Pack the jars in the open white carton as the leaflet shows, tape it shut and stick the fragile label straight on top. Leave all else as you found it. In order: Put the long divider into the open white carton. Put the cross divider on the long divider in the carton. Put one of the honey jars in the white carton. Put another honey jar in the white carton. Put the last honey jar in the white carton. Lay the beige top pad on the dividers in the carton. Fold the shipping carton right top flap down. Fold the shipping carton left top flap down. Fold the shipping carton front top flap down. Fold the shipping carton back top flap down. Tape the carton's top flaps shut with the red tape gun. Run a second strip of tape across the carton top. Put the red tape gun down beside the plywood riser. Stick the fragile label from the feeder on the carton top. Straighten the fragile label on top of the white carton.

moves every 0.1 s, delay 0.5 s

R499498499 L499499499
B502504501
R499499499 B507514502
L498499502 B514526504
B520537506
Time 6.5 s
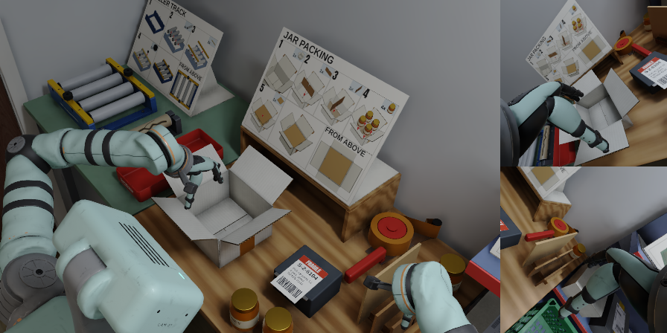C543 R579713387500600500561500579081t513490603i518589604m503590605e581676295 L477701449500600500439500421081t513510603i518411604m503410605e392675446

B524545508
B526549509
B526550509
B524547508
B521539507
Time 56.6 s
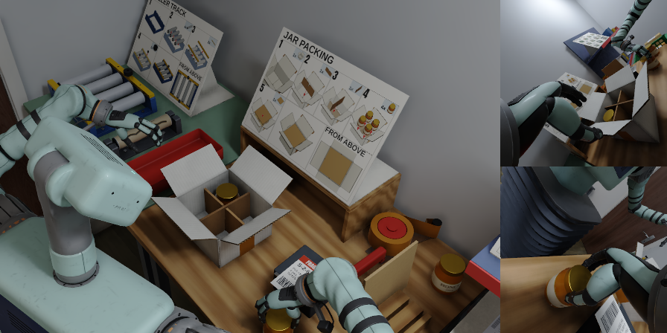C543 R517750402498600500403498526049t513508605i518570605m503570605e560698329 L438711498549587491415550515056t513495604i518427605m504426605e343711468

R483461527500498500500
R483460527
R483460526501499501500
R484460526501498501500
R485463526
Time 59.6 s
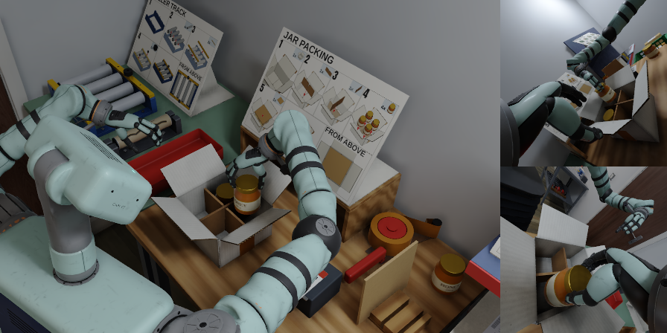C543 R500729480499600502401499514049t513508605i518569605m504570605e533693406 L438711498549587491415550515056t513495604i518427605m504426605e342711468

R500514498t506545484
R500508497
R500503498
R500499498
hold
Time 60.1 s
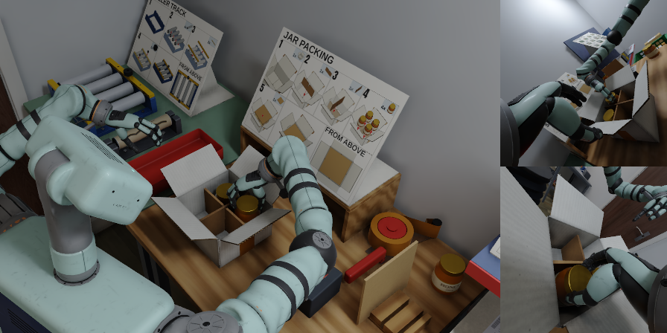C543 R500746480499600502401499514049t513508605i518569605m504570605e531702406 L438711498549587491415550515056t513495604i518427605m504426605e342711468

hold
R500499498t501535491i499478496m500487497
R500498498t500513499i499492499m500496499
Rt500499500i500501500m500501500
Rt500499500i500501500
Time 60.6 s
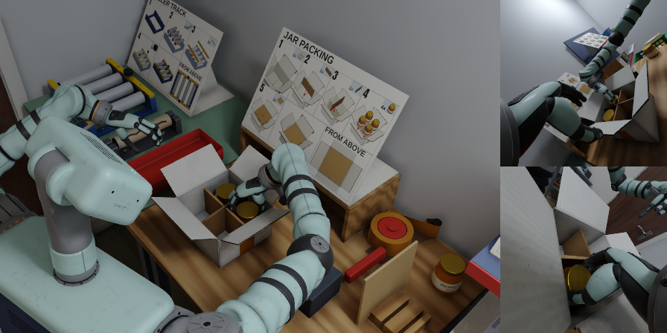C543 R500749479499600502401499514049t516508605i518569605m504570606e530703406 L438711498549587491415550515056t513495604i518427605m504426605e342711468

Rt500499500i500502500m500502500
Rt500499500i500502500m500502500
Rt500495499i500505500m500506500
Rt499494499i500507500m500507500
Rt498497500i500504500
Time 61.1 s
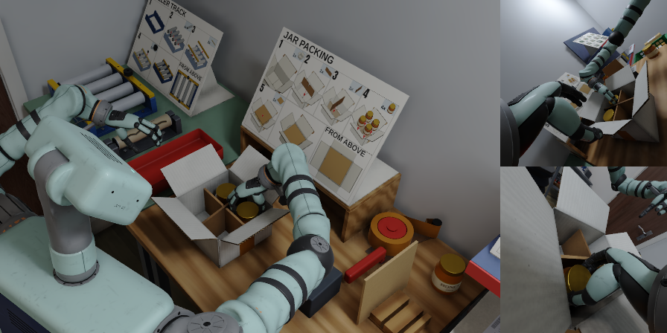C543 R500749479499600502401499514053t516505605i518571605m503571606e530703406 L438711498549587491415550515056t513495604i518427605m504426605e342711468

Rt497501500i500501500
Ri500497500
Rt499503500
hold
R500496499t500497500i500503500m500506499
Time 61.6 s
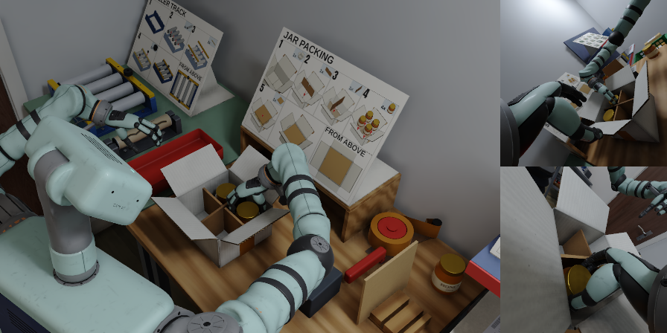C543 R500749479499600502401499514065t515500604i518578605m503577606e530703406 L438711498549587491415550515056t513495604i518427605m504426605e342711468

R500483499t500494500i500506500m500510499
R501469497500501500500m500511499
R503463489m500506499
R506463479499501500500m500498500
R510466470499501501500m500494501
R513470464500501501500m500494501e530486473
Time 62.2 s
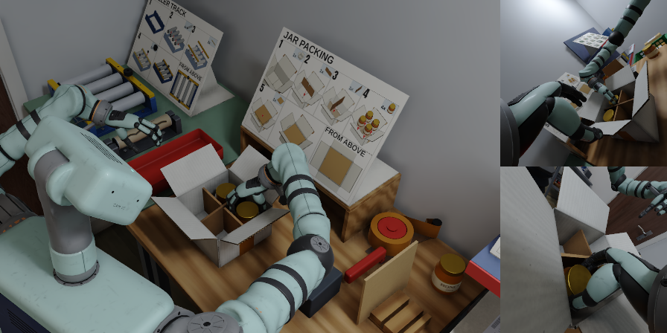C543 R500748479499600502401499514064t513502604i518577606m504580605e531702406 L438711498549587491415550515056t513495604i518427605m504426605e342711468

R514478459499501501500
R514487455499501501500
R515493453499501501500
R516497452499501501500
R517499451499502501500
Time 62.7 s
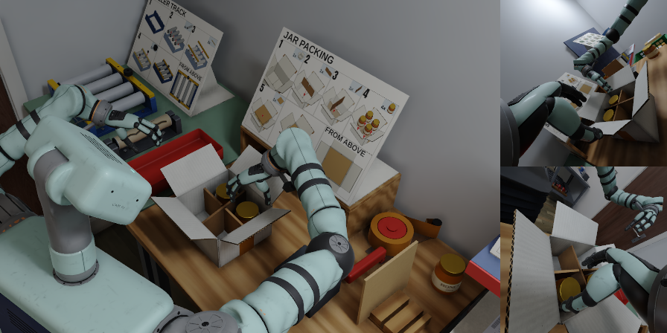C543 R503730470499600502401499516073t513497604i518581606m504584605e544694396 L438711498549586491415550515056t513495604i518427605m504426605e342711468

R517500451
R516500451498501500500
R516501451
R516503452499501501500
R516505452499501501500
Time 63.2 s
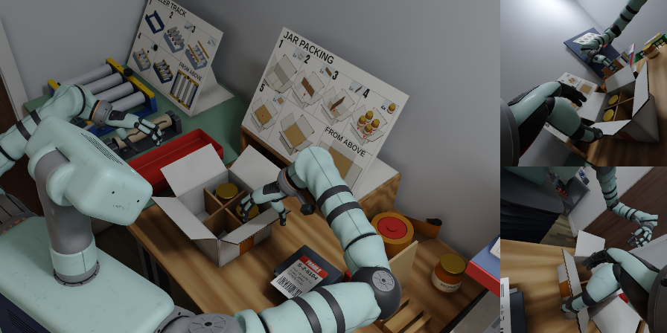C543 R511725445499600502402498519072t513497604i518581606m504582605e558693371 L438711498549586491415550515056t513495604i518427605m504426605e342711468

R516508452499501501500
R516510453499501501500
R515513454498501500500
R515515454498501500500
R515515453499501500500
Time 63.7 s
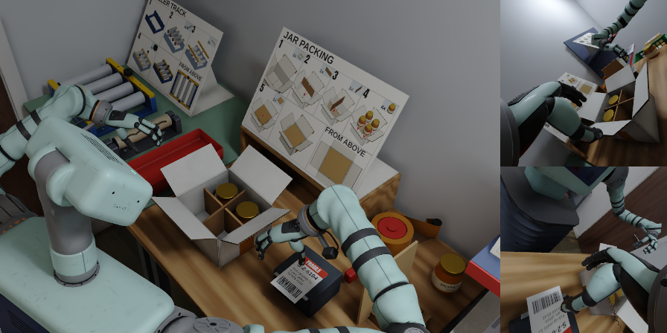C543 R520726419499600502402498522072t513497604i518581606m504582605e563689343 L438711498549587491415550515056t513495604i518427605m504426605e343711468

R515515453499502500500
R515515454
R514513457499501500500
R508507474
R502501491
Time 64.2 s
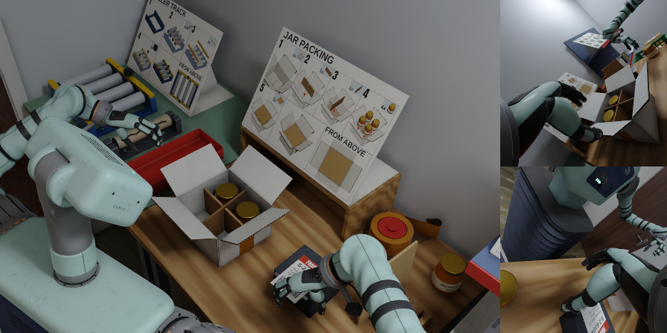C543 R529733394498600501403498525072t513497604i518581606m504582605e556677316 L438711498549587491415550515056t513495604i518427605m504426605e343711468

hold
hold
hold
hold
R499499499
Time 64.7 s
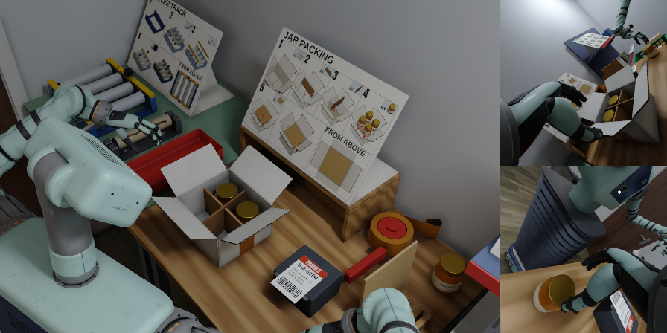C543 R535740374498600500404498527072t513497604i518581606m504582605e548660309 L438711498549587491415550515056t513495604i518427605m504426605e343711468

hold
R499499500
hold
hold
hold
R502511497
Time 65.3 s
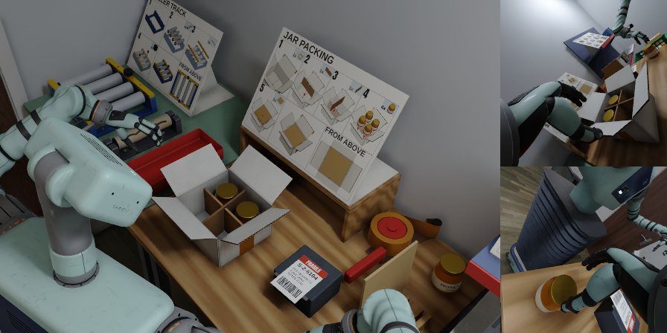C543 R535740374498600500404498527072t513497604i518581606m504582605e548661309 L438711498549587491415550515056t513495604i518427605m504426605e343711468

R504523496
R503524497
R501520498
R499511499
hold
hold
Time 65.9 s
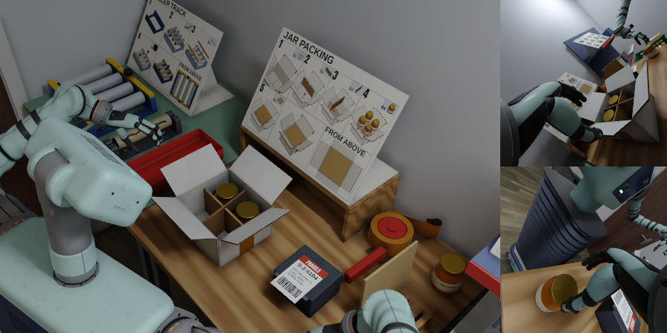C543 R536744374498600500404498527072t513497604i518581606m504582605e550665309 L438711498549587491415550515056t513495604i518427605m504426605e343711468

hold
hold
R500499499
R501499499
hold
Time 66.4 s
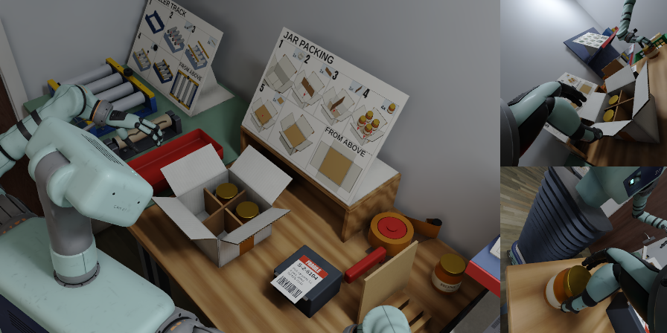C543 R536751374498600500404498527072t513497604i518581606m504582605e551670309 L438711498549587491415550515056t513495604i518427605m504426605e343711468

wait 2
Rt500507500i500495500m500495500
Rt500513500i500489500m500489500
Rt500513500i500489500m500488500
Rt500513500i500489500m500488500
Rt500499500i500496500m500488500
Rt500517499i499491499m500496499
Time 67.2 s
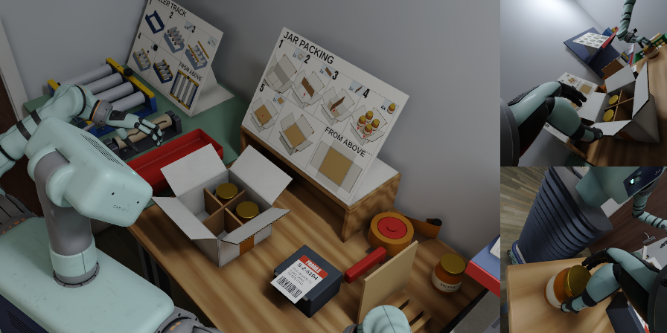C543 R537751374498600500404498527072t513497604i518581606m504582605e551670309 L438711498549587491415550515056t513495604i518427605m504426605e343711468

Rt502534493i499481497m500492497
Rt504549485i499474494m500488496
Rt504546485
Rt504546484i499471493m501484496
R498492502
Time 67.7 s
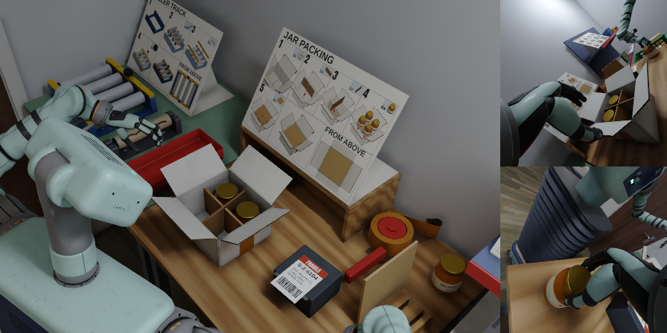C543 R537751374498600500404498527052t513505604i518569605m504569606e551670309 L438711498549587491415550515056t513495604i518427605m504426605e343711468

R496480505
R491471514
R482466526500499500500
R477466534
R476467536501498500500e516526521
R477468536e516524529
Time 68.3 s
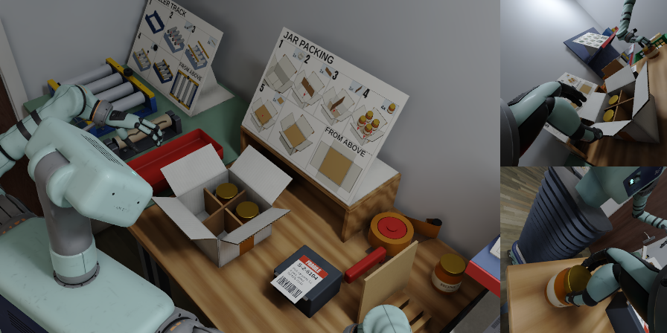C543 R536749374498600500404498527049t513508605i519569605m503570605e551668310 L438711498549587491415550515056t513495604i518427605m504426605e343711468

R477468536500499501500e516523537
R476468536500499501500
R477466536
R476468536501499501500
R476467536
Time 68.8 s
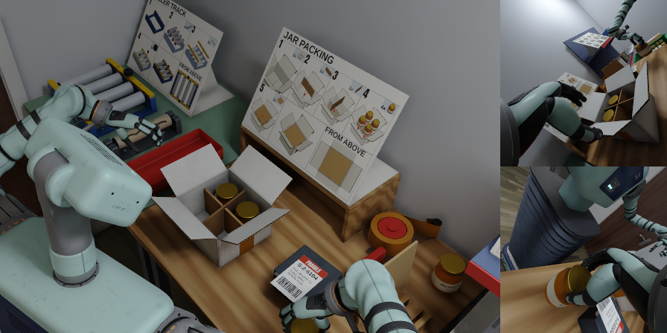C543 R526731391499600500403499524049t513508605i519569605m504570605e557677319 L438710498549587491415550515056t513495604i518427605m504426605e343711468

R476470536501499500500
R476474536501499500500
R476479537501499501500
R476486538501499501500
R475495539501499500500
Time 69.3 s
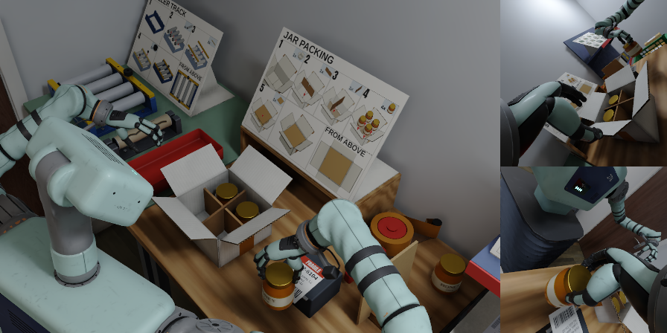C543 R514715412498600500402498522049t513508605i519569606m504570605e563683346 L438711498549587491415550515056t513495604i518427605m504426605e342711468

R474503540
R474508541502499500500
R474511542502499501500
R474513542
R475513541501499500500
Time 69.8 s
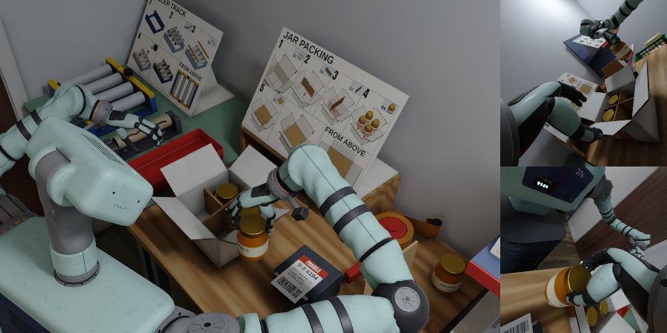C543 R500705433498600499402498519049t513508605i519569606m504570605e558682374 L438711498549587491415550515056t513495604i518427605m504426605e342711468

R475513541
R474514542502499500500
R474514542
R475513542502500501500
R482510532502500501500
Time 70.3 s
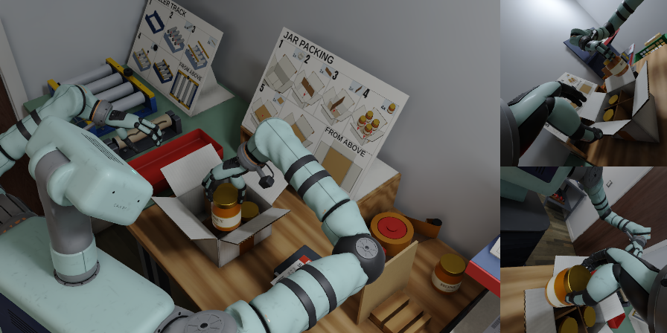C543 R485711457498600499402498517049t513508605i519569606m504570605e543685398 L438711498549587491415550515056t513495604i518427605m504426605e342711468

R492504513502500500500
hold
hold
hold
hold
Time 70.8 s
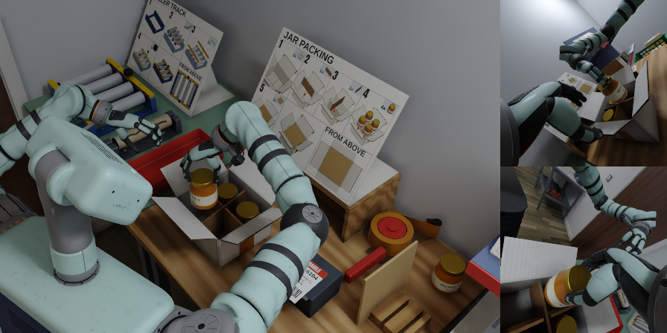C543 R471719481498600498401498515049t513508605i519569606m504570605e520687415 L438711498549587491415550515056t513495604i518427605m504426605e342711468

R501510498501500500500
R502522496
R502528496501500501500
R501530497e498517498
R500532498e495516499
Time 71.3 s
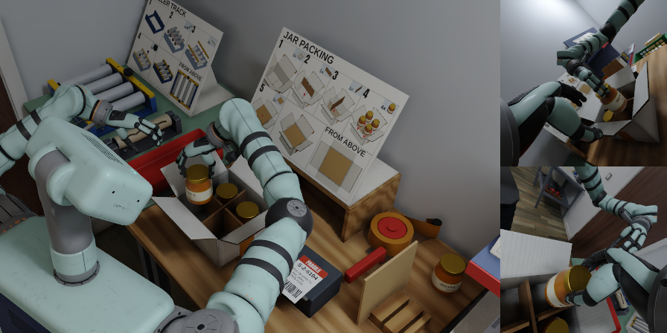C543 R470720483498600500401498515049t513508605i519569606m504570605e520688415 L438711498549587491415550515056t513495604i518427605m504426605e342711468

R500531498
R500527498
R500521498
R500514498
R500508498
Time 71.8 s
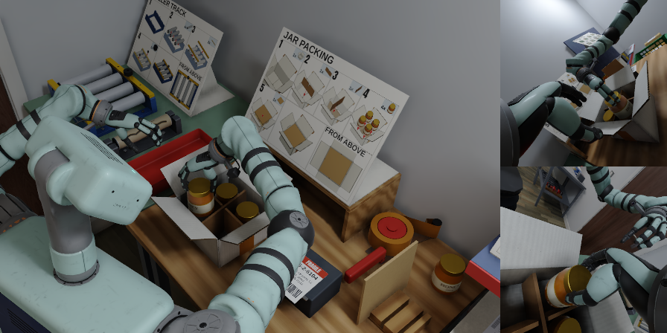C543 R470737482497600501401497515049t513508605i519569606m504570605e520697413 L438711498549587491415550515056t513495604i518427605m504426605e342711468

R500502498
hold
hold
Rt505545483i497470492
hold
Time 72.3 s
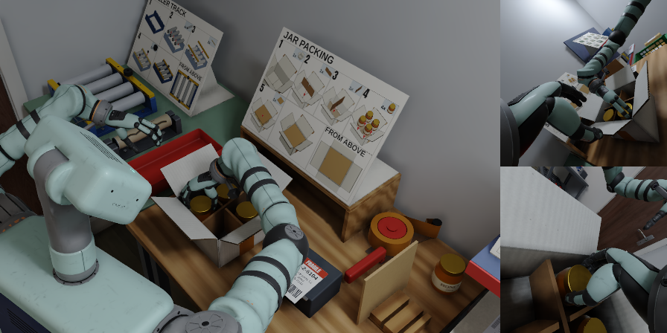C543 R470748482497600501401497515049t513508605i519569606m504570605e519704412 L438711498549587491415550515056t513495604i518427605m504426605e342711468

hold
R501496497
hold
R500497498
hold
